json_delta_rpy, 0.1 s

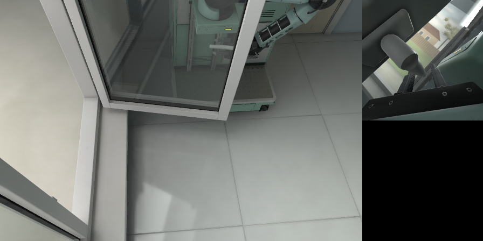R 334 -117 610, 38 -84 39, -58 12 81, 40. Camera 1182 -359 1482, -50 7 -86, 8 100 3

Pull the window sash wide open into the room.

{"arm": {"position": {"x": -4.9, "y": 9.3, "z": -9.8}}}
